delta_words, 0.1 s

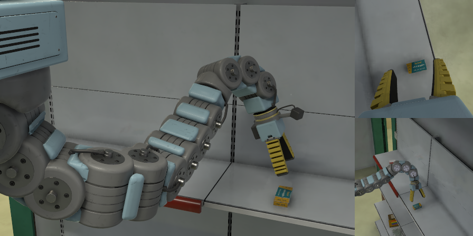R 284 463 1064, 38 91 -15, -37 0 -93, 83. Base. Camera 564, 0 30 95, 100 0 0

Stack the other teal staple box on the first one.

R left 1 up 2 near 1 tipaway 0 close 1 B500500500
